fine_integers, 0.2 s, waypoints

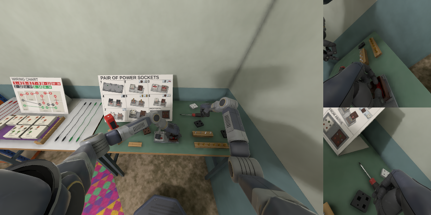R 672 -190 103, 0 0 -100, 87 49 0, 0, tips 22 44 81, 17 47 124, 6 43 74, -10 40 66, -22 39 60. L 504 -5 25, 1 -9 -100, -14 99 -9, 4, tips 18 -33 106, 19 -60 108, 6 -44 66, -10 -41 59, -21 -41 53. Base. Camera 115 13 694, 70 12 -70, 17 -99 0
67233,-19041,10318,-15824,-27131,-34,0,2152,4435,8059,1748,4722,12434,619,4350,7432,-988,4027,6645,-2217,3852,5996,50362,-468,2535,-2235,31250,-1364,425,1805,-3301,10630,1883,-6007,10848,625,-4443,6640,-973,-4118,5912,-2135,-4100,5319,0,0,0

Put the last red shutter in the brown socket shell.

67244,-19022,10314,-15823,-27130,-30,0,2147,4449,8066,1731,4806,12501,621,4349,7422,-990,4027,6635,-2216,3854,5990,50363,-411,3461,-2233,31252,-1387,592,1805,-3161,10664,1884,-6023,10847,625,-4399,6667,-982,-4127,5901,-2099,-4106,5307,-4,3,1
